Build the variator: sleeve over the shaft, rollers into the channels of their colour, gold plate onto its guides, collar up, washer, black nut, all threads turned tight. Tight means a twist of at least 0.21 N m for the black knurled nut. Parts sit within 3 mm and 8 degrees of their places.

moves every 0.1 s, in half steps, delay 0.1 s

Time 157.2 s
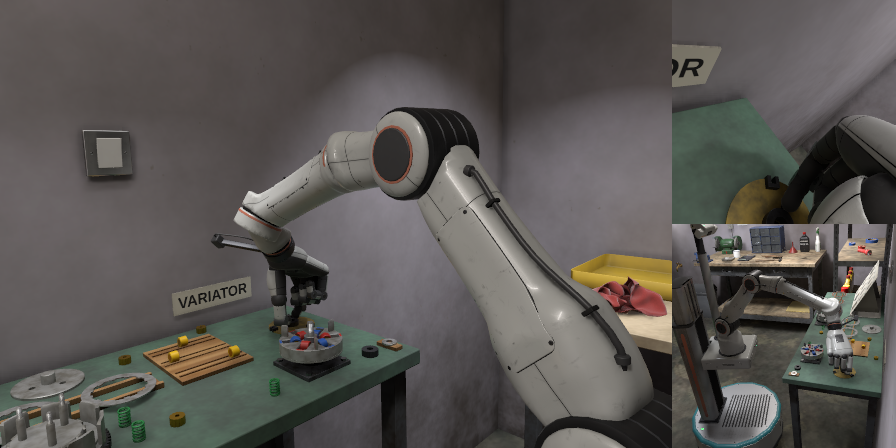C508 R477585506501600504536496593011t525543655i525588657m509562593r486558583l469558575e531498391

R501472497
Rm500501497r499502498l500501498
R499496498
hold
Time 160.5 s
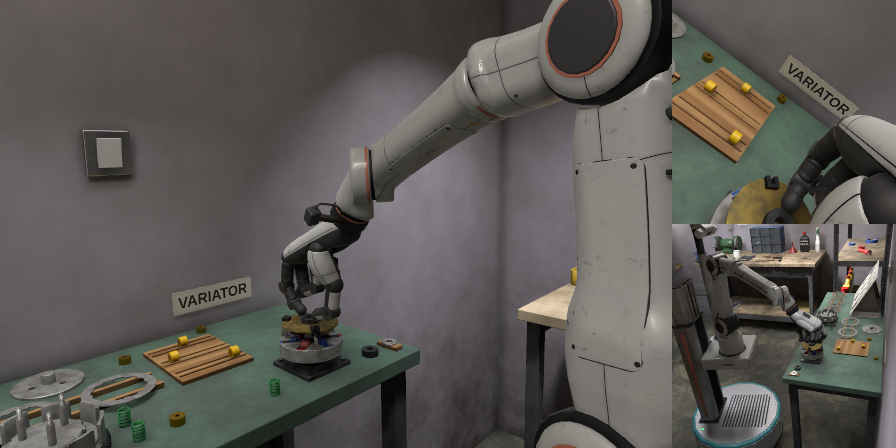C508 R490569460499600501430499571012t524543655i525588657m509563589r486560580l469559572e563478351

R502508499
R502508499
R502508499
R499508498
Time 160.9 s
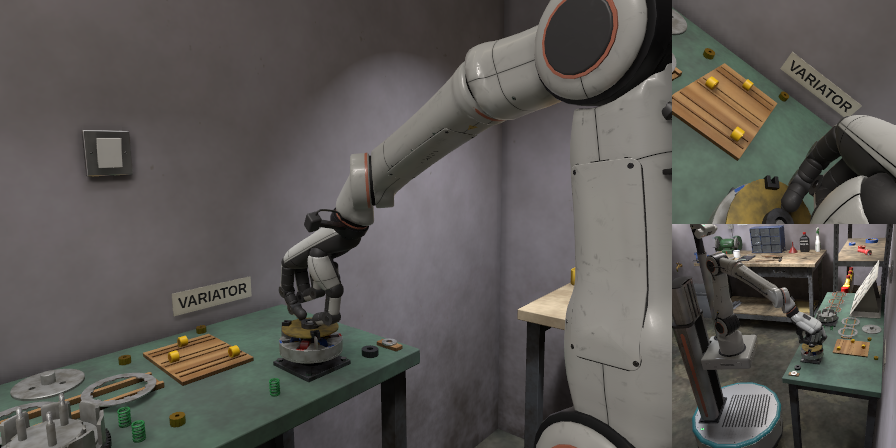C508 R490572460499600501430499571012t524543655i525588657m509563589r486560580l469559572e562478352

R499508498
R502508499
R502508499
hold
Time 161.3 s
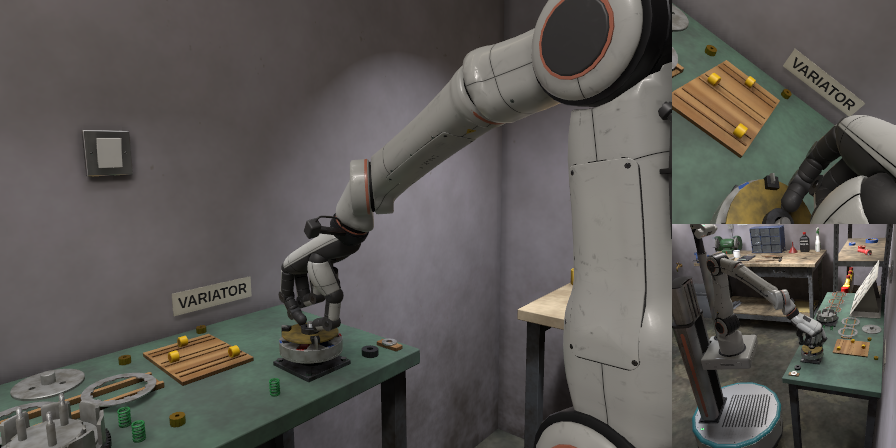C508 R490574459499600501430499571012t524543655i525588657m509563589r486560580l469559572e562478352

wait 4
R500500500
hold
R502500499
hold
hold
Rt501512494i502488495m500501500r500501499
R500498500t501504498i501496498
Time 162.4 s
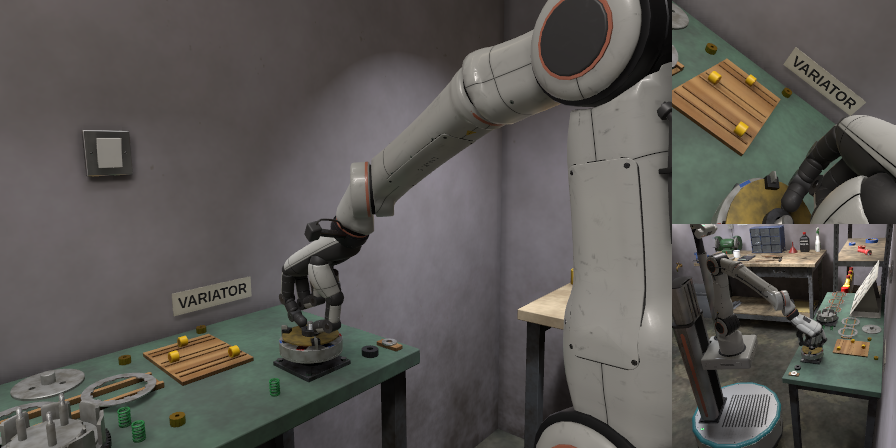C508 R490575460499600501430499571012t524542655i525588657m509563589r486560580l469559572e562478352

R500496500t500499500i500501500m500499500r500499500
R503490501t500498500m500499500r500499500
R512470504t500497500i500503500
R526454512502496499500t499496500i499506500m500500503r500499502l500499502
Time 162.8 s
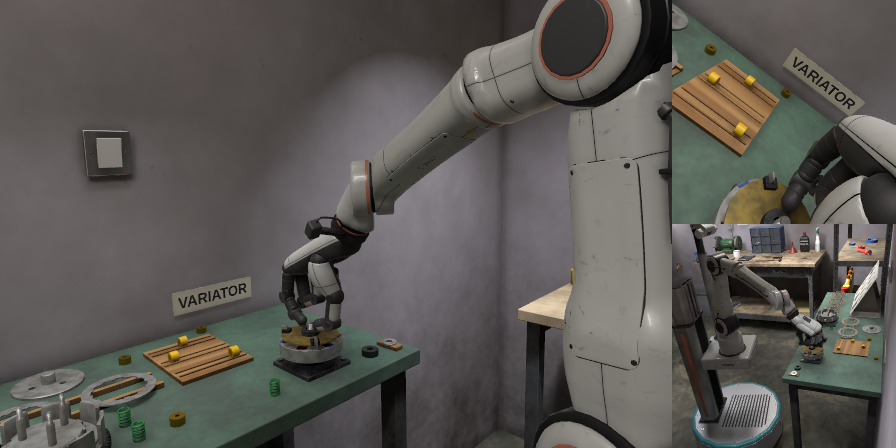C508 R491572460499600501430498572014t524541655i525589657m509563589r486560580l469559572e562478351

R558466528502490499500t500497500m500499508r500499506l501498505
R588490542501484502500m500499508r500499505l502496506
R602514549499482503500m500500509r500499509l501498507
R603526551501480502500m500500509
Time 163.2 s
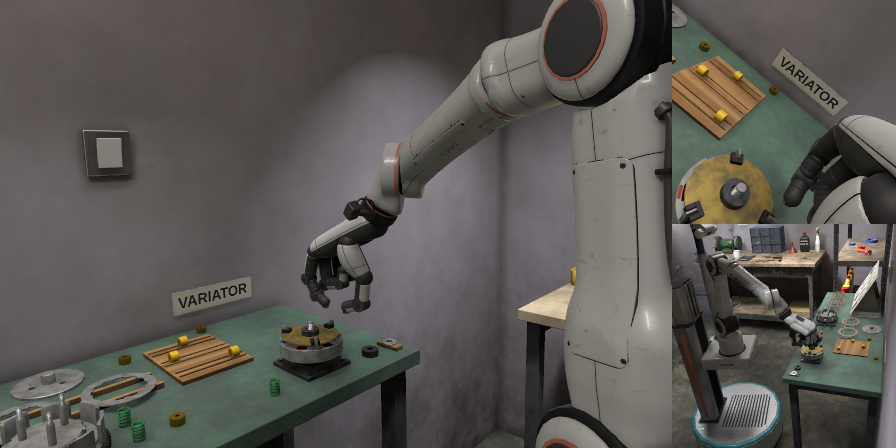C508 R505568467498600502424497565019t524538655i524594657m509562597r486558585l470556577e563478352

R596540548500480500500t500501500r500499506l500500504
R585548541502484499500m500500504r500500503
R559552526502490499500r500500503l501500503
R532548513502494499500m500500501r500500502
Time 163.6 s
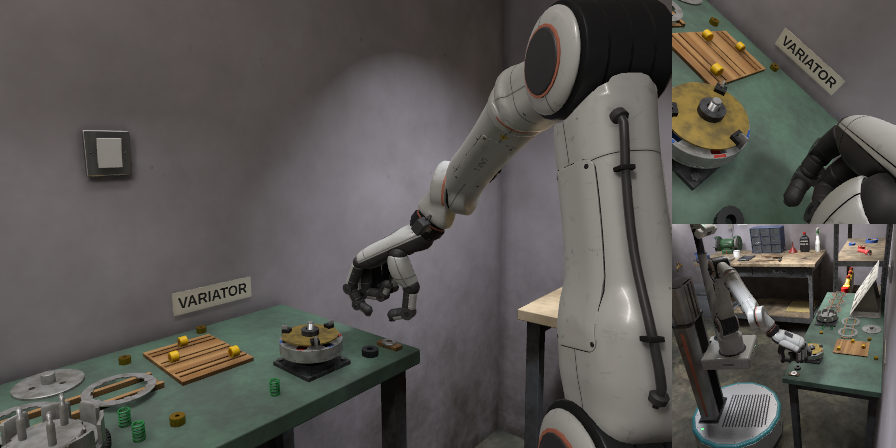C508 R526579477496600502416496554018t524539655i524594657m509562605r486557593l469556583e564480366

R512528504l501500502
hold
hold
hold
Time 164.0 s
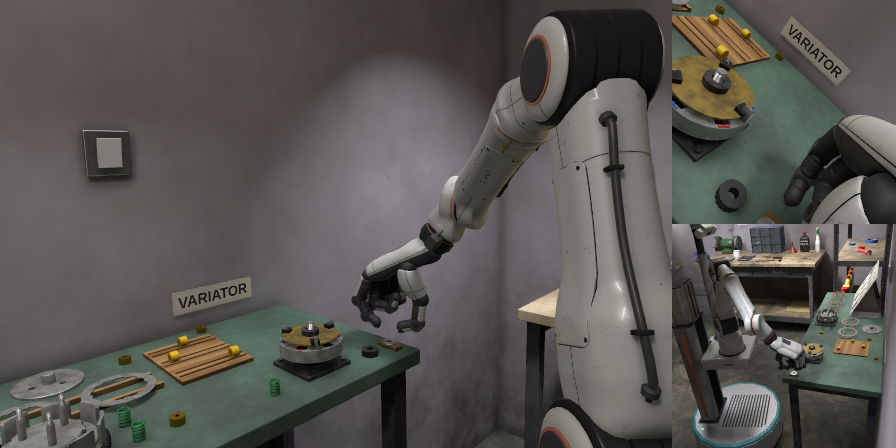C508 R527582478497600503415496553018t524539655i524594657m509561605r486557594l470556585e564480368

R499510498
R499522498
R501526497500498500500
R501524497
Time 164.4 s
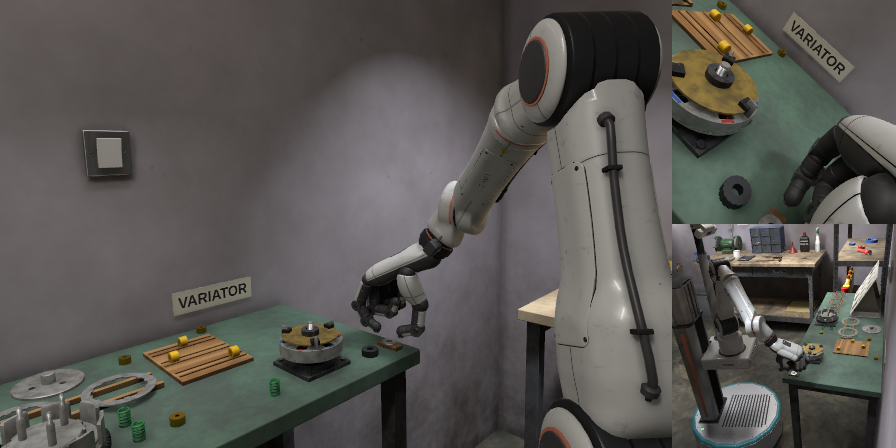C508 R527586478497600503415496552018t524539655i524594657m509561605r486557594l470556585e564481370

R500518500500500500500
R500512500
hold
R501500497i500500499
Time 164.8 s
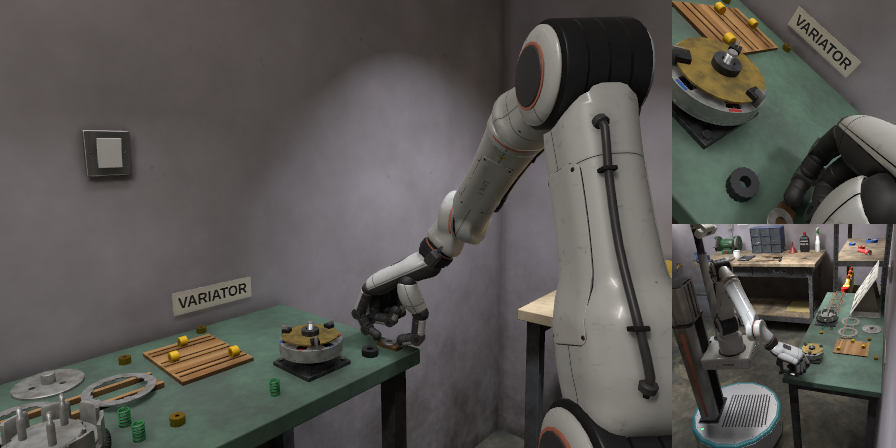C508 R527589478497600502415496552018t524539655i524594657m509561605r486557594l470556585e564481371

hold
hold
hold
hold
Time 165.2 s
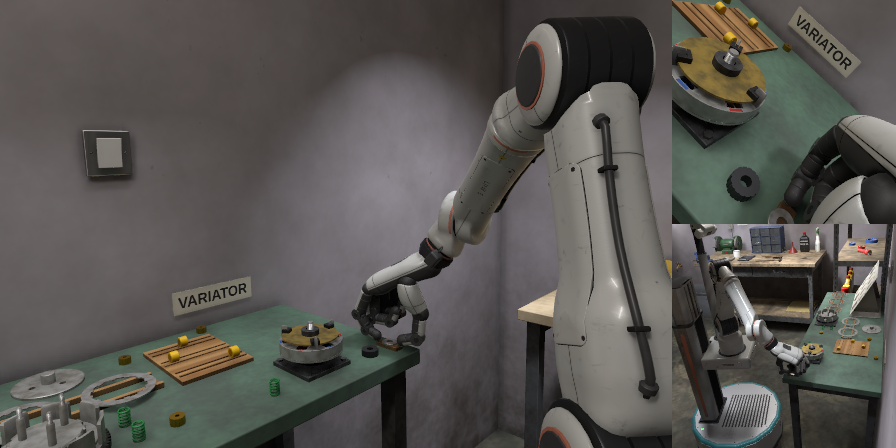C508 R527589478497600502415496552018t524539655i524595656m509561605r486557594l470556585e564481371

Rt500504500i500496501
Rt500505500
Ri500495500
Ri501494500
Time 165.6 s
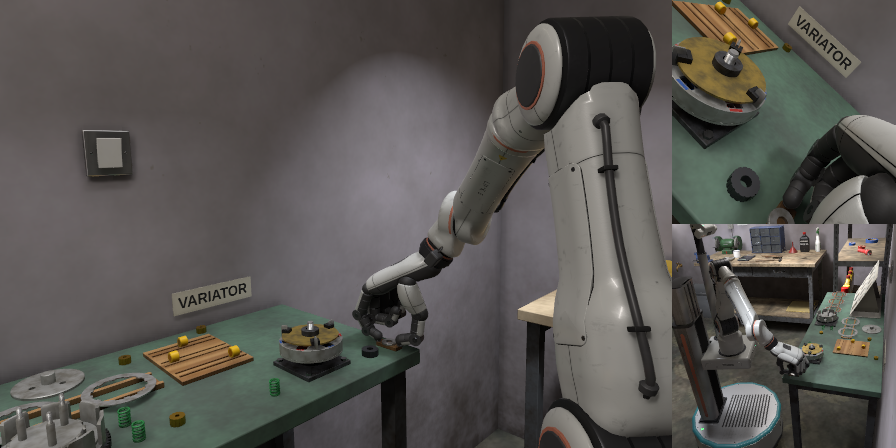C508 R527589478497600503415496552012t524543655i524591657m509561605r486557594l470556585e564481371

Ri501494500
Rt500502500i501495500
Rt500499499i500499499
Rt500502498i500497498m500500498r500500498l500500498
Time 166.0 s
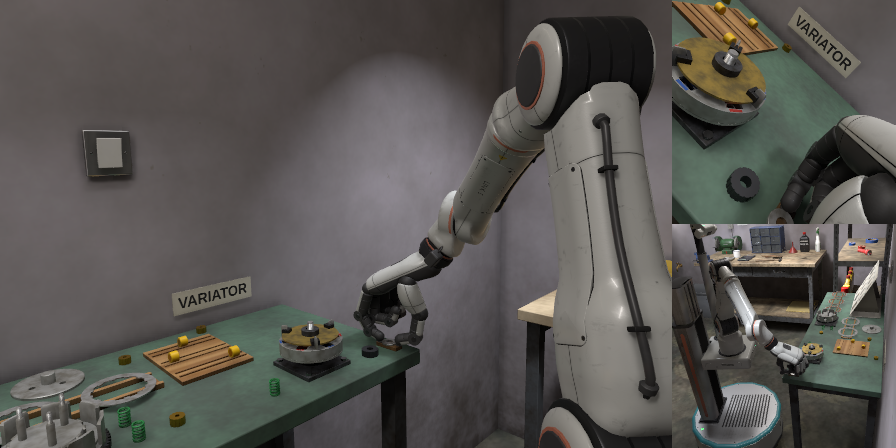C508 R527589478497600503415496552010t524543655i525587657m509561605r486557594l470556585e564481371

Rm500500496r500500496l500500496
R499494498t501504499i501496499m500500495r500500496
R496484498i500497499m500500495r500500496l501501496
R489460493t501503499m500500495r500500496l501501497
